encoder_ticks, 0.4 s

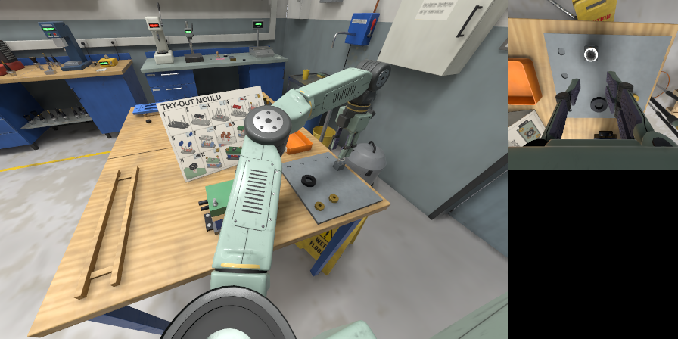R joints 22 110 92 58 71 100 8, 616 -499 125, -1 1 -100, -100 -2 1, 44. Torso joints 621. Base. Camera 234 -28 496, 69 -24 -68, -33 -94 0
2295,3302,3093,2703,2860,3184,2141,44,621,0,0,2048

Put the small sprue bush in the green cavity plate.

2399,3265,3129,2557,2897,3170,2194,44,621,0,0,2048
